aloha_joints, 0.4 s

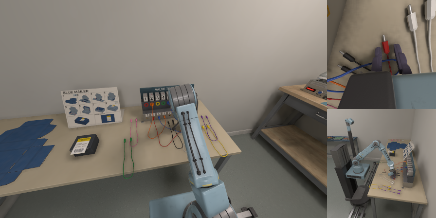R joints -9 45 -20 105 -18 14 52, 627 -95 23, 32 -30 -90, -70 -72 -1, 26. Torso joints 470. Base. Camera 26 170 671, 78 -14 -61, -17 -99 0
[-0.166, 0.779, -0.342, 1.841, -0.312, 0.243, 0.909, 0.36, 0.470, 0.000, 0.000, 0.000]

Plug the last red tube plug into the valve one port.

[-0.163, 0.796, -0.344, 1.847, -0.304, 0.220, 0.918, 0.36, 0.470, 0.000, 0.000, 0.000]
